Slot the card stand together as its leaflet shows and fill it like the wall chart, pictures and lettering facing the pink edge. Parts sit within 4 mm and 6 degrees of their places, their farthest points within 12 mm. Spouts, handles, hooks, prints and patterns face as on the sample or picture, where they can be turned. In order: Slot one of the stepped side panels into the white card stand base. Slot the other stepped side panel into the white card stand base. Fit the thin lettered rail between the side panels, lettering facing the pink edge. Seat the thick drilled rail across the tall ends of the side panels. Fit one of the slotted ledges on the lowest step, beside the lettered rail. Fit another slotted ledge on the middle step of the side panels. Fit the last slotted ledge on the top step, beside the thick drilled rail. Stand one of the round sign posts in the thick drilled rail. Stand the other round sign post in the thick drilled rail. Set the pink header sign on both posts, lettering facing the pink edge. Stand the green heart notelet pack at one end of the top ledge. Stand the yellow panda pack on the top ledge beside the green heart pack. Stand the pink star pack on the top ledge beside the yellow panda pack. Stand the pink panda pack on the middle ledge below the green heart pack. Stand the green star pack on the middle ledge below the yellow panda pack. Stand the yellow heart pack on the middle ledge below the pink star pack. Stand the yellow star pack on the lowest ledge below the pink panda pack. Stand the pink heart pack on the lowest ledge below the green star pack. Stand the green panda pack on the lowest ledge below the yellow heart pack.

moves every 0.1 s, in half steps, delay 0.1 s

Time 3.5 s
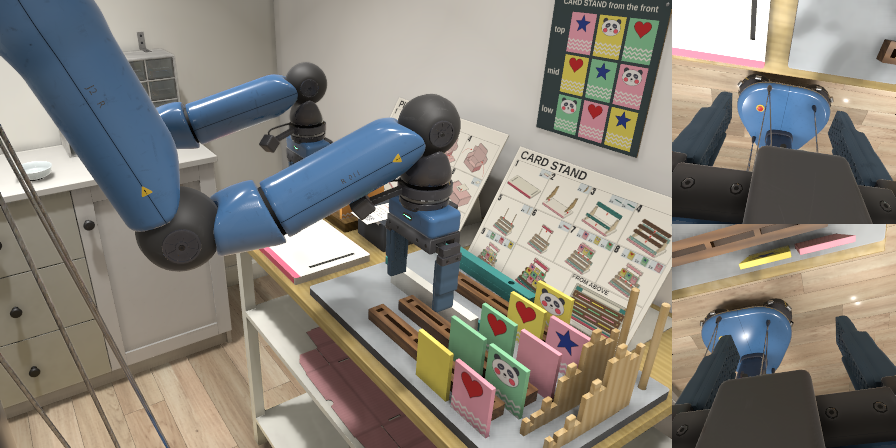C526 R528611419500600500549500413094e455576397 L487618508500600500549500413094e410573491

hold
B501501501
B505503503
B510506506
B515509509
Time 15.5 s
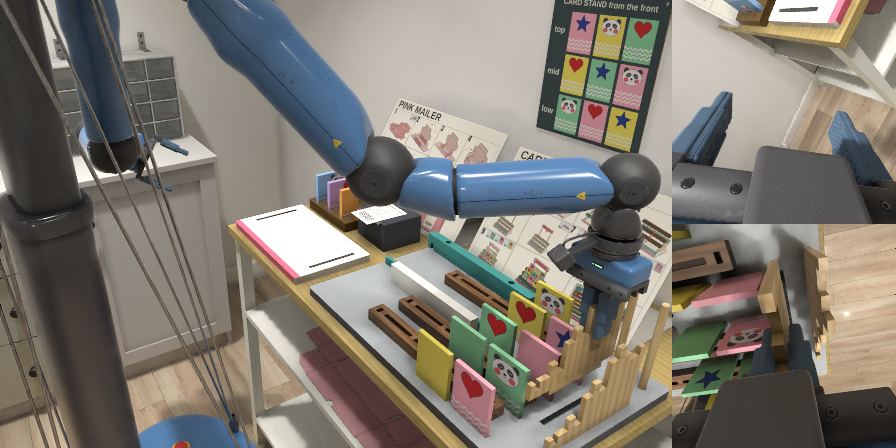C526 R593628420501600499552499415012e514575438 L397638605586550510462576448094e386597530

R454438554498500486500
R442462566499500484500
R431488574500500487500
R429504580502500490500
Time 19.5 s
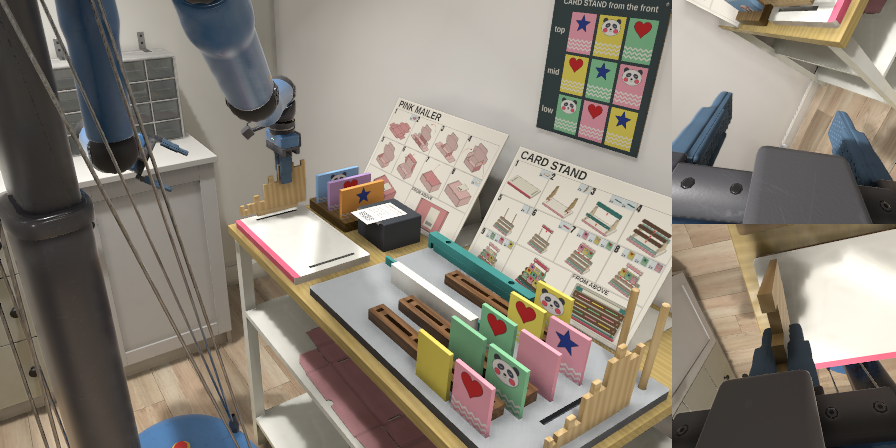C526 R466642596500600500552500414012e461566518 L397638605586550510462576448094e386597530

R500500500
hold
hold
R498500499
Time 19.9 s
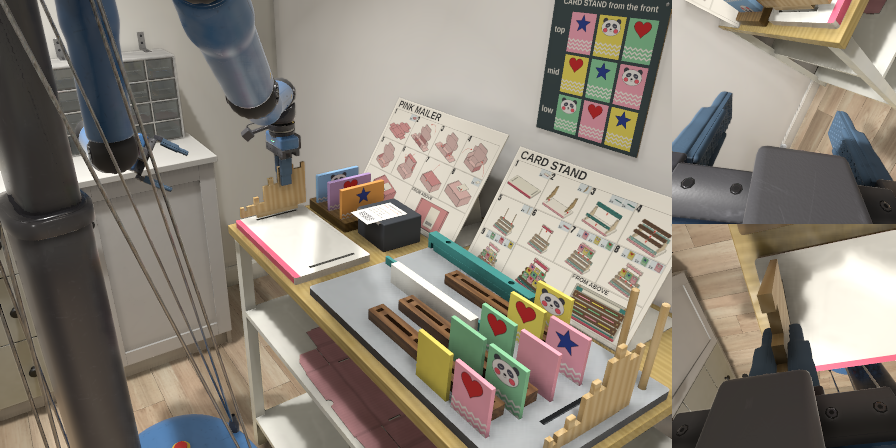C526 R466643596500600500552500414012e461565519 L397638605586550510462576448094e386597530

R498504499
R498506499
R500508500
R501510498
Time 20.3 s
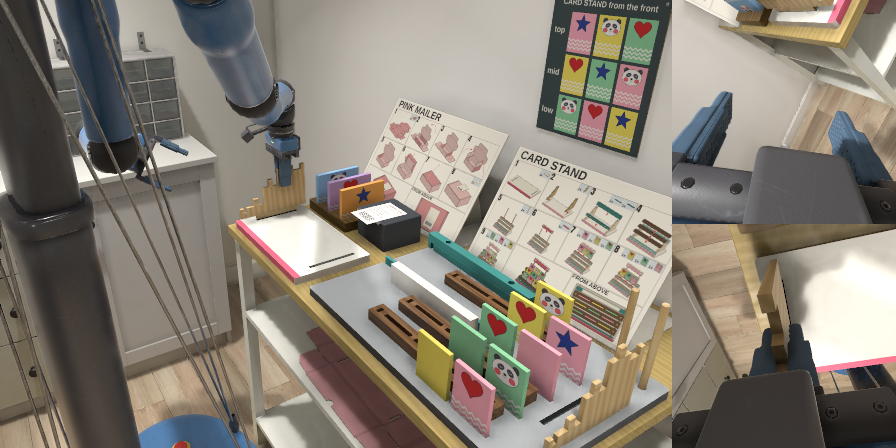C526 R466644596500600500552500414012e461565519 L397638605586550510462576448094e386597530

R500508500
R500508500
R500512500
R501514498
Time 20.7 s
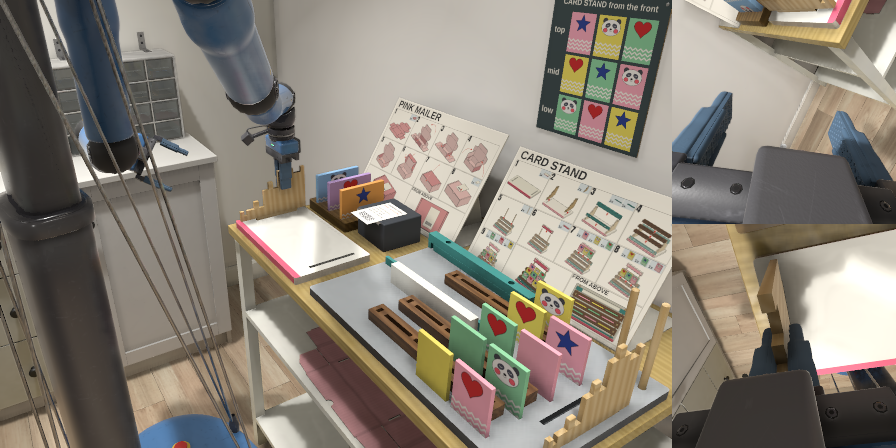C526 R466646596500600500552500414012e461564520 L397638605586550510462577448094e386597530

R501514498
R501516498500500500500
R499516497
R499514497
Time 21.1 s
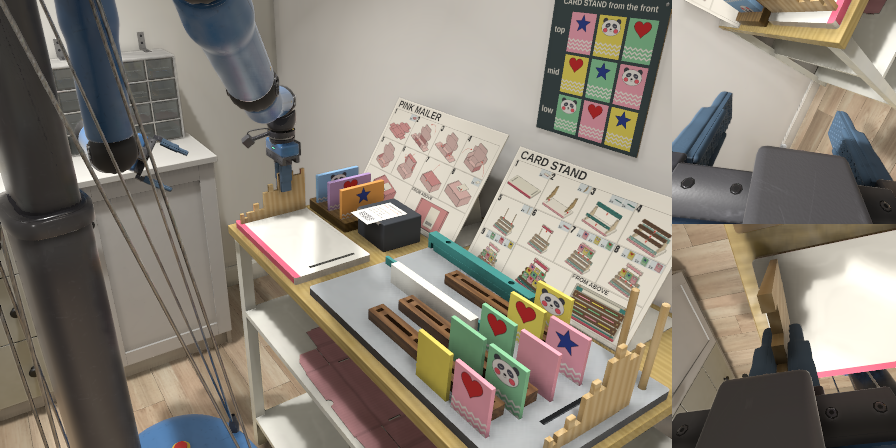C526 R466648596500600500552500414012e461562521 L397638604586550510462577448094e386597530

hold
hold
R501506498
R500502500500500500511
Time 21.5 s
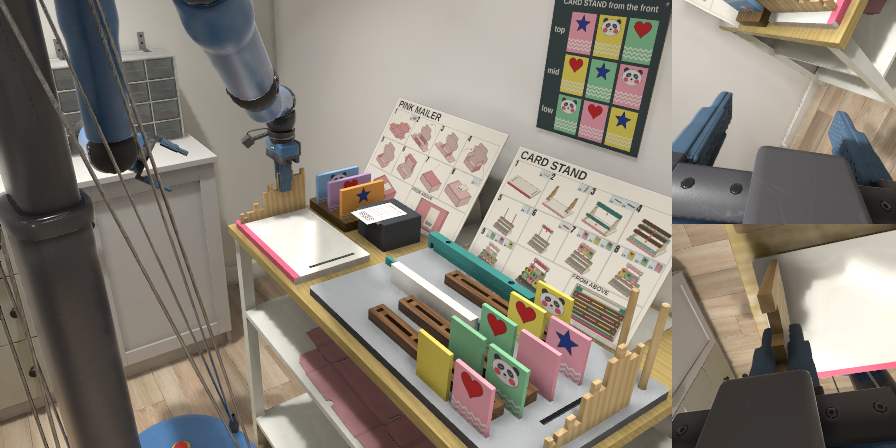C526 R466648596499600500552500414012e461562522 L397638604586550510462577448094e386597530

R500500500
hold
hold
R500496500
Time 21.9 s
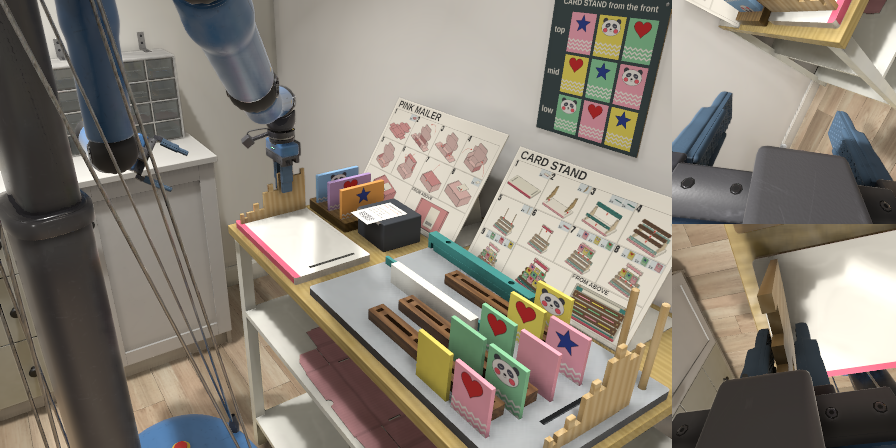C526 R466648596500600500552500414023e461563521 L397638605586550510462576448094e386597530

R500482500
R500464500
R500438500
R501418498
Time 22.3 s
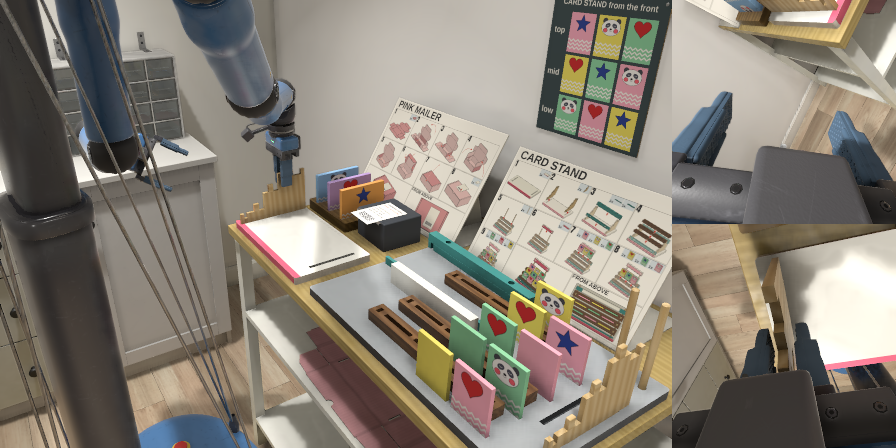C526 R466644597499600500552500414023e461565519 L397638605586550510462576448094e386597530

R502418495
R508428488
R525448465
R542464442
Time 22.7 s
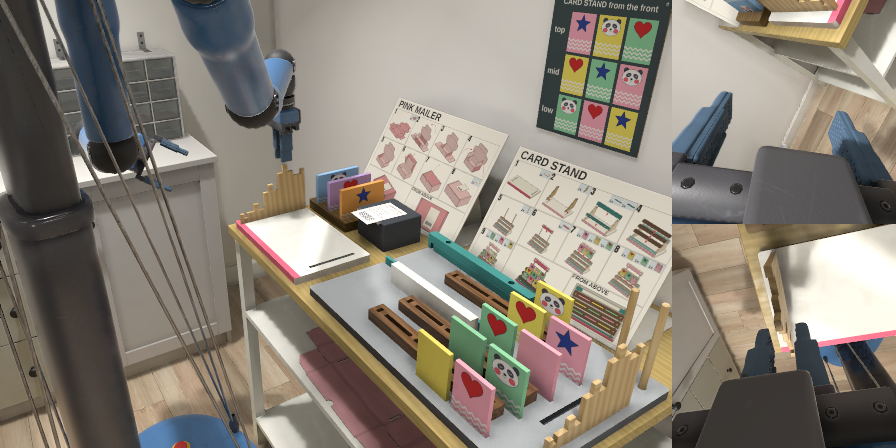C526 R467625595500600500552501414023e461569515 L397638605586550510462576448094e386597530

R556478425500500500500
R563488414503500499503
R567494410508500497500
R567498412511500494500
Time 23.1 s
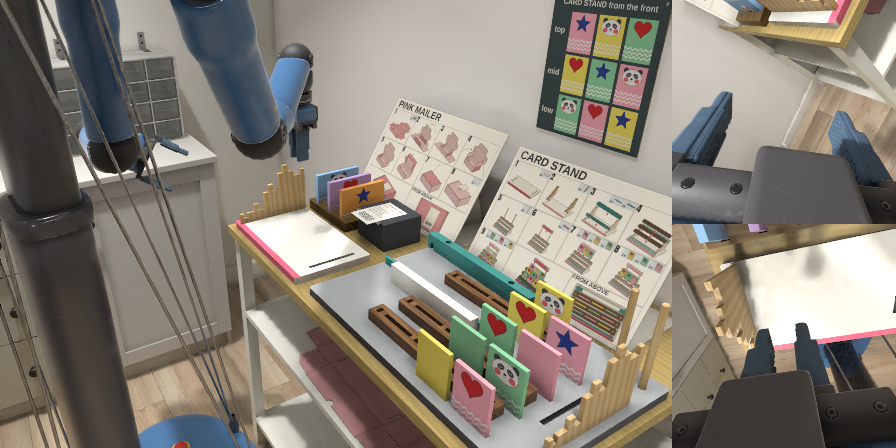C526 R478620580500600502552502414023e465580502 L397638605586550510462576448094e386597530

R566500413510500493500
R565500411507500494500
R565502411504500495500
R567502412502502495500
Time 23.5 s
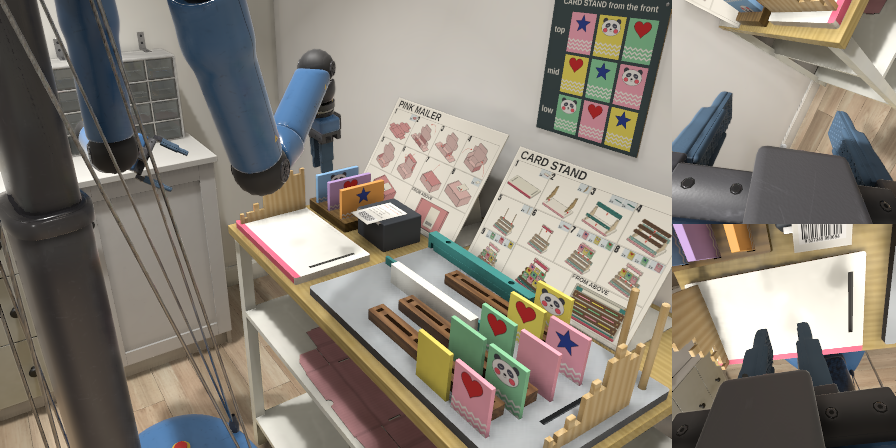C526 R492620560504599510552507415026e467590484 L397638605586550510462576448094e386597530

R568500412501502492500
R567500412502500490500
R565502411501500492500
R565502411499500493500
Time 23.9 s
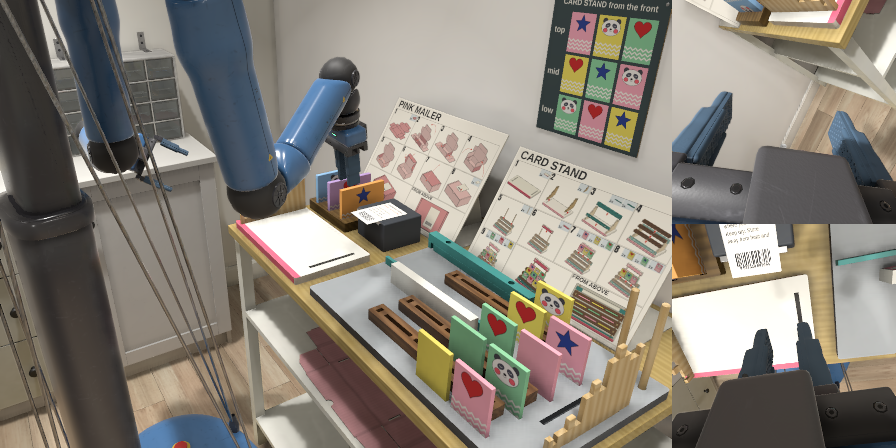C526 R507620541509599513552506415026e467594469 L397638605586550510462576448094e386597530

R567500410496500494500
R567500410495502496500
R567502412495502496500
R565502411496500494500
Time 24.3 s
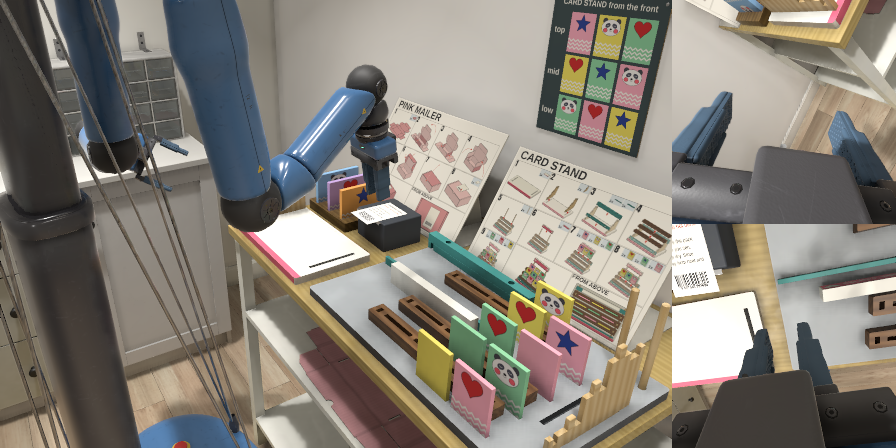C526 R523620518513599511552503414026e466596460 L397638605586550510462576448094e386597530

R566500409
R566500409497500497500
R567500412496500498500
R567500412496500498500
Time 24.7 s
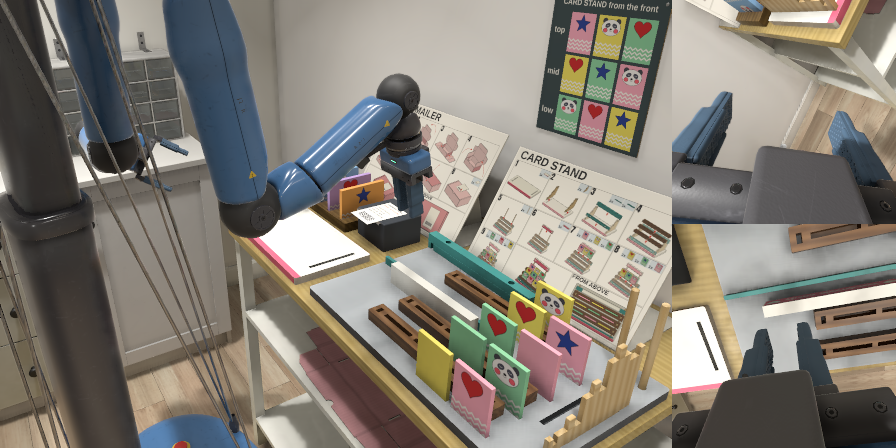C526 R537620498515598510552501415026e466596456 L397638605586550510462577448094e386597530

R567500410496500498500
R566500409496502498500
R565500411
R565500411497500501500
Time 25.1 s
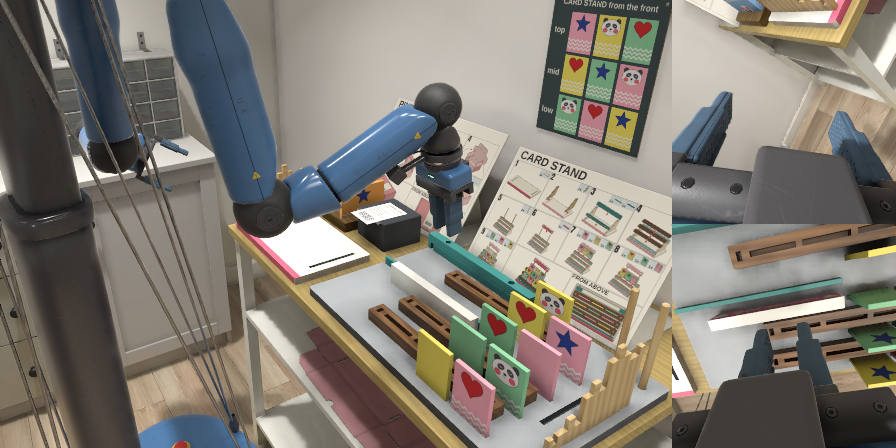C526 R552620478516598508551499414026e471595455 L397638605586550510462576448094e386597530

R567500410
R567500410499500502500
R565500411499500502500
R565500411499500502500
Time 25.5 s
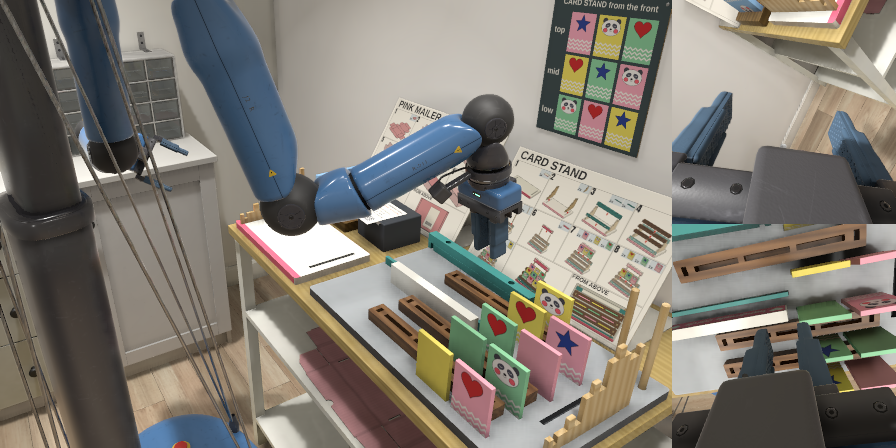C526 R566620458514599508552500414026e482593452 L397638605586550510462576448094e386597530

R565500411
R565498411
R565500411499500497500
R565502411
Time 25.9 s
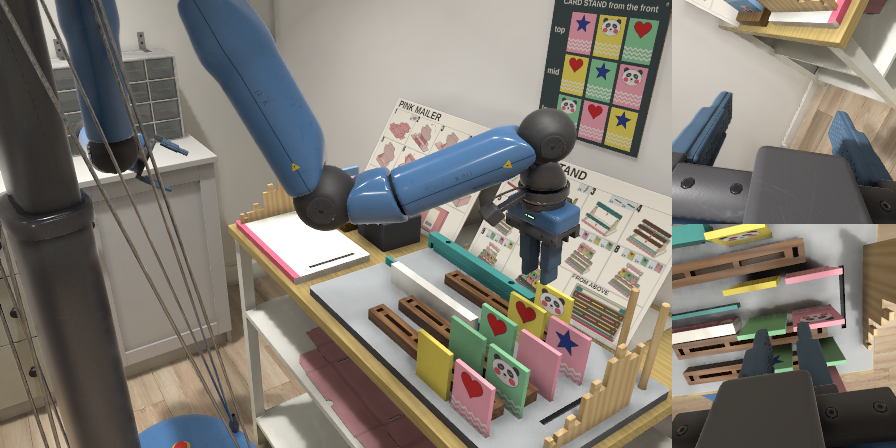C526 R579620441513599508552500415026e496588445 L397638605586550510462576448094e386597530

R565504411501502498500
R563508414
R556516425499500497500
R546522437
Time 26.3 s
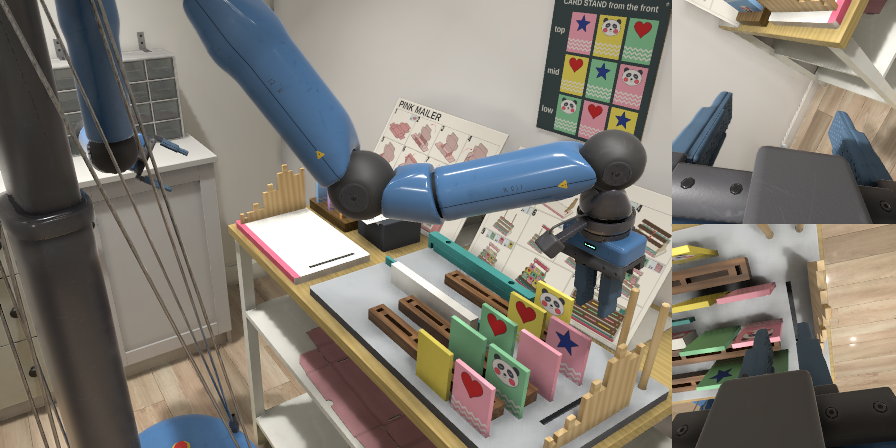C526 R594622419514599509551501414026e509579436 L397638605586550510462576448094e386597530

R529526460
R515524481
R507514494
R503502499
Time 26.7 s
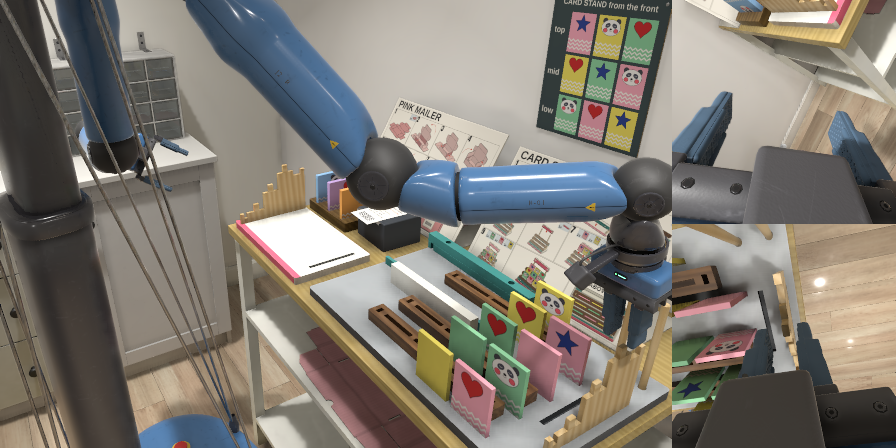C526 R600627411515599509552500414026e515572431 L397638605586550510462576448094e386597530

hold
hold
R502514501
R502530501
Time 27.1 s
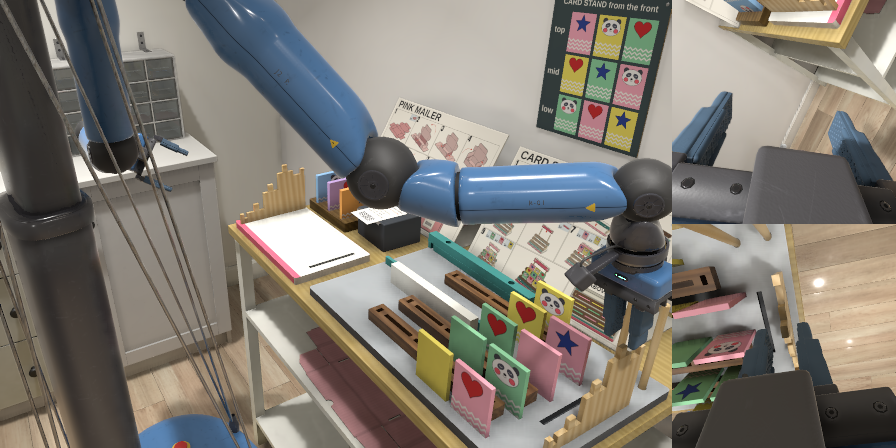C526 R600627411515598509552500414026e515572431 L397638605586550510462576448094e386597530

R502544501
R500554500
R499558502
R500556500
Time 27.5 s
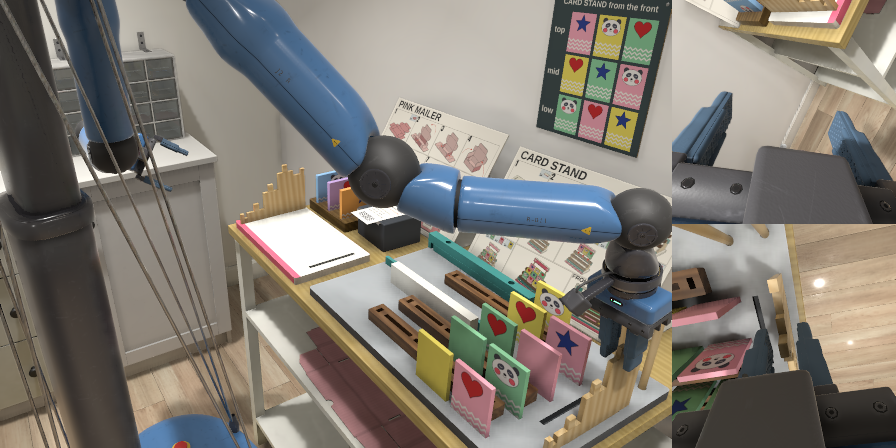C526 R600638411515599509552500414026e516572431 L397638605586550510462576448094e386597530

R500544500
R498528499
R498512499
hold
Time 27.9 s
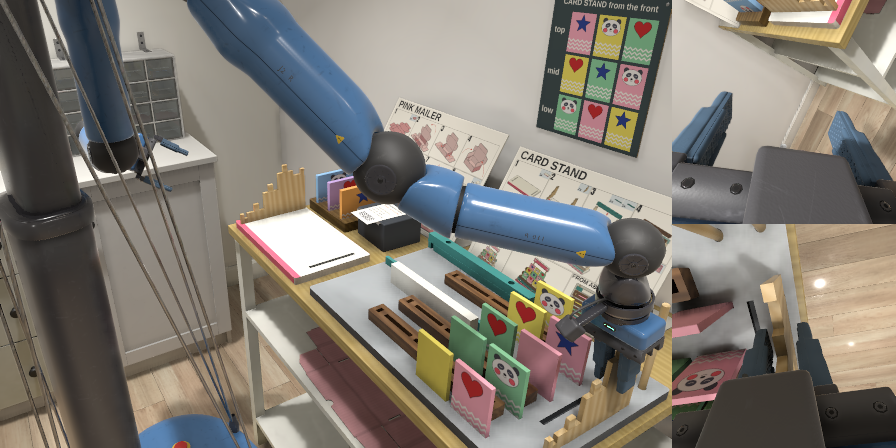C526 R600647411515599509552500414026e517570430 L397638605586550510462576448094e386597530

hold
R500500500500500500482
hold
hold
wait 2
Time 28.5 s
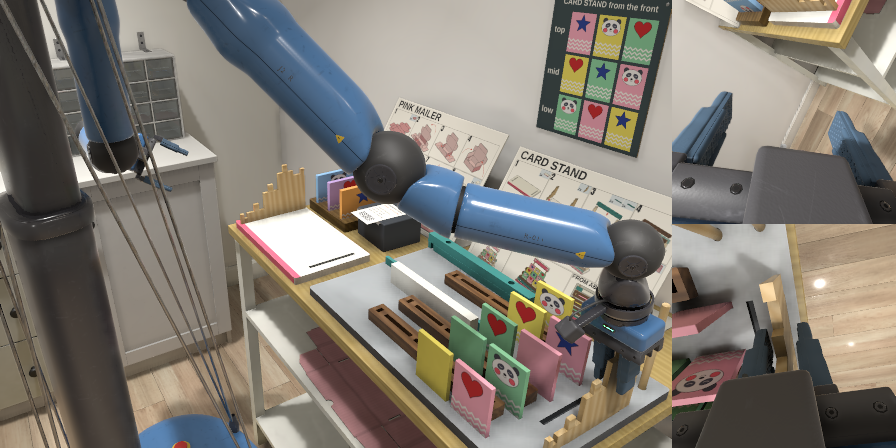C526 R600647411515598509552500414023e517570430 L397638605586550510462576448094e386597530

hold
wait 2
R500492500
R500482500
R500466500
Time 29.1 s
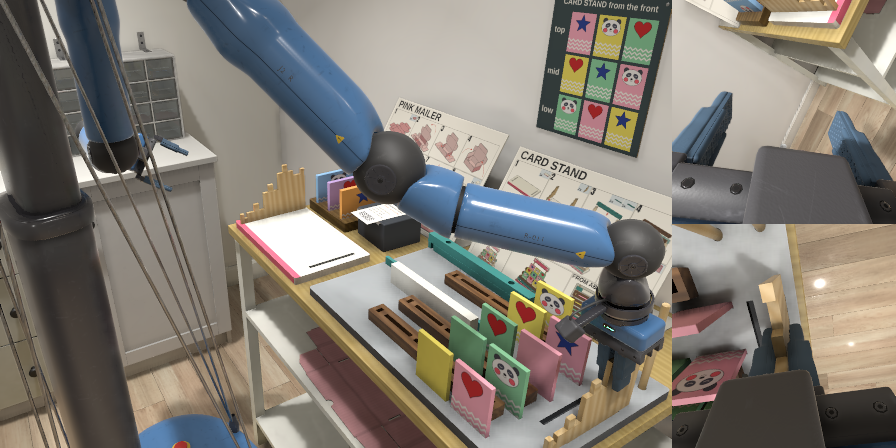C526 R600647411515598509552500414012e517570430 L397638605586550510462576448094e386597530

R499448502
R495430506
R486414516
R474408532
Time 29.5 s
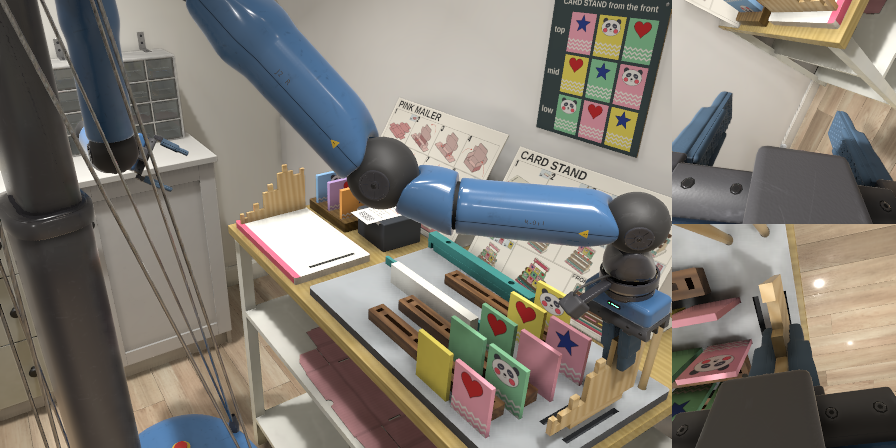C526 R600636412515598508552499414012e515573431 L397638605586550510462576448094e386597530

R462418551
R450436567
R440456578
R435474585
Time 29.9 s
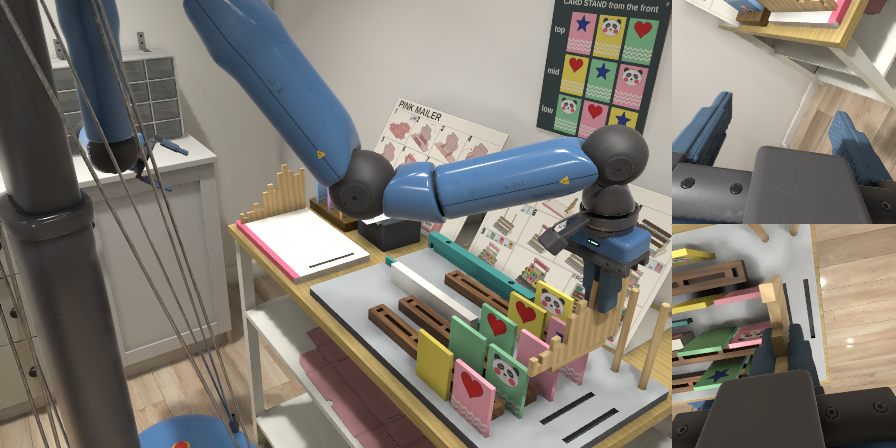C526 R592618422516598508552499414012e508580437 L397638605586550510462576448094e386597530

R434488587500500500500
R434498587501500498500
R432504586502500496500
R432504588502500496500
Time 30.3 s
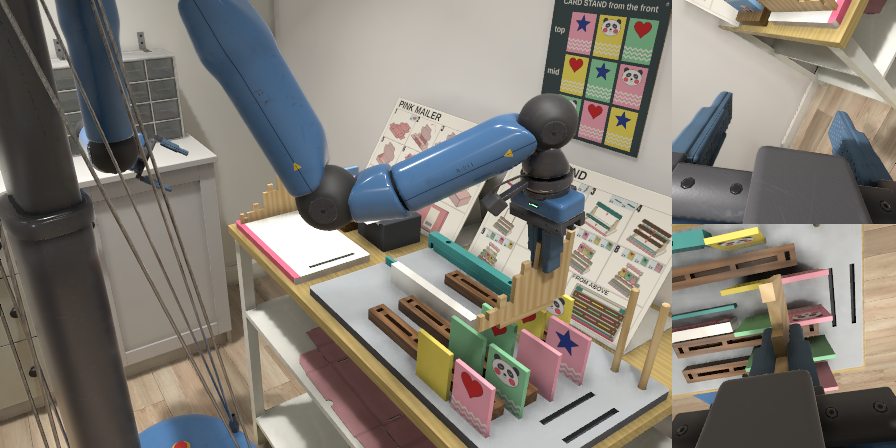C526 R579614439516598508552498414012e495588445 L397638605586550510462576448094e386597530

R433504588
R433504588
R433506588
R434506587502498501500
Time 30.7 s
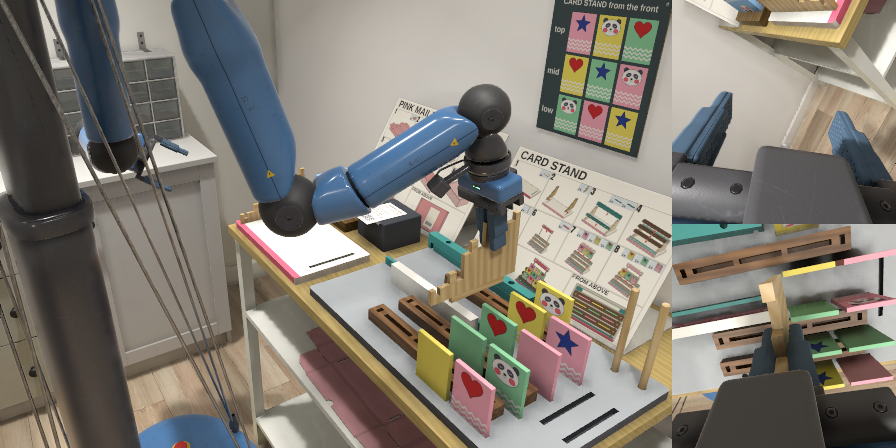C526 R564615458519598508551498414012e480593452 L397638605586550510462576448094e386597530

R432504586
R432504588504500502500
R433506588
R434506587
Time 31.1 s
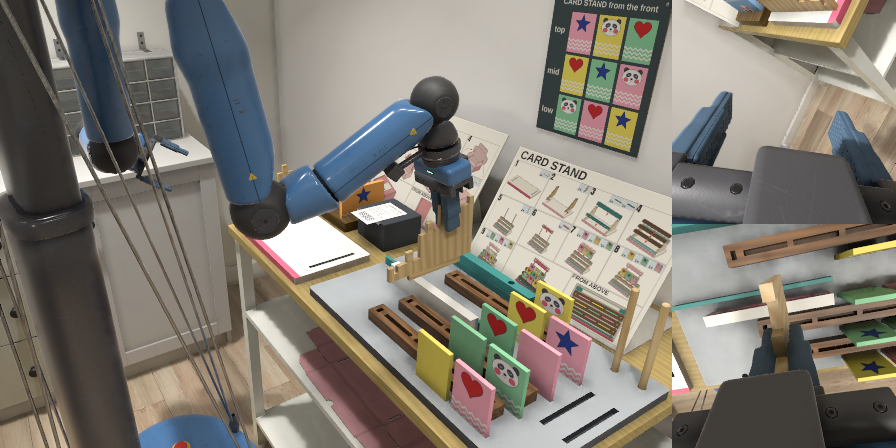C526 R548616480518598509552498414012e469596454 L397638605586550510462576448094e386597530

R432504588
R433504588504500502500
R433504588
R433506588
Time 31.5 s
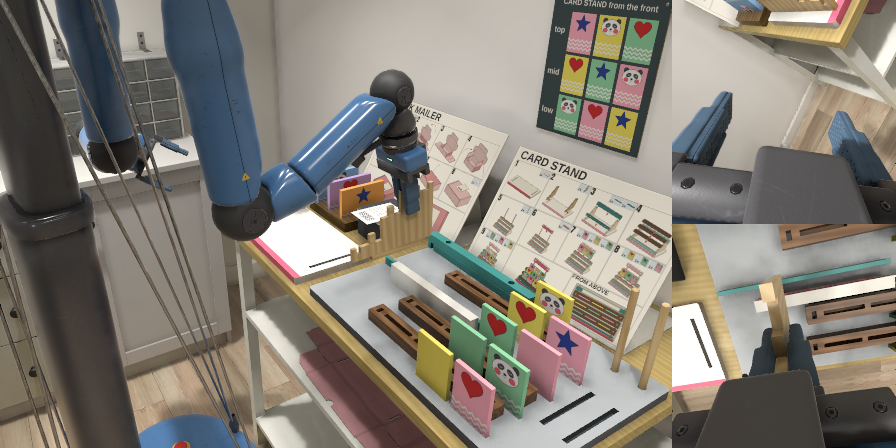C526 R533617499518598510552499414012e463596454 L397638605586550510462576448094e386597530

R433510588
R434516587501500503500
R435524585500498504500
R439540580498498505500
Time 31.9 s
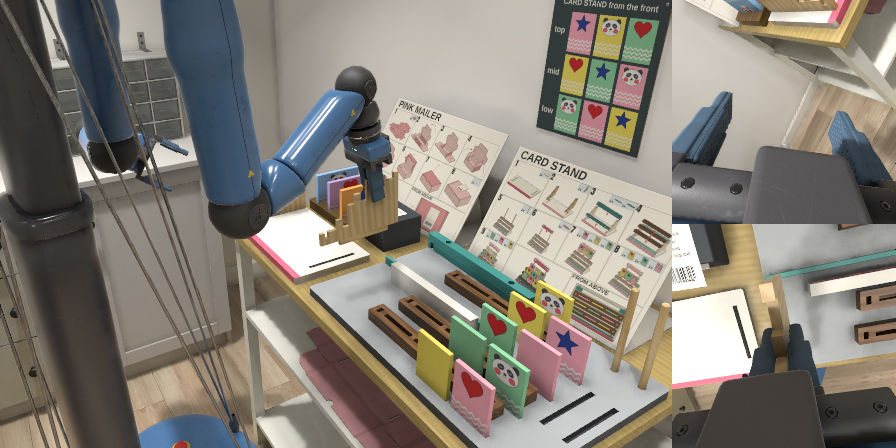C526 R520619516518598510551500414012e461596457 L397638605586550510462576448094e386597530

R445558572
R456568557499500502500
R470574537
R485566519
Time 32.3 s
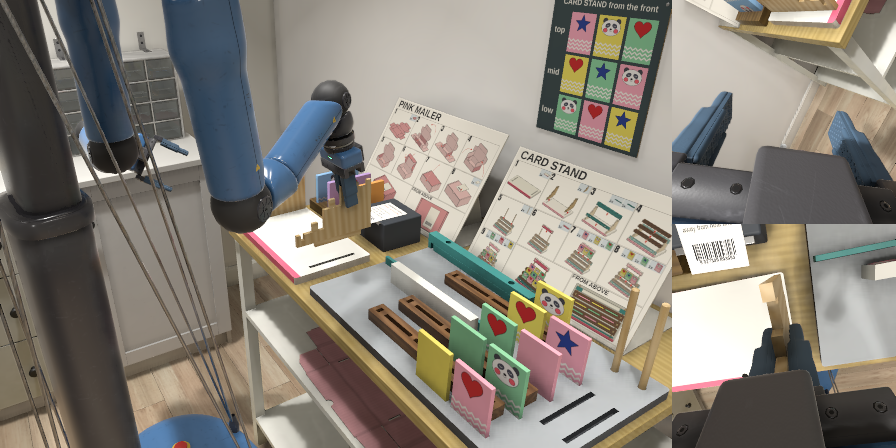C526 R507629532515598509552499415012e462596460 L397638605586550510462576448094e386597530

R494548508
R498528504
R500512500
hold
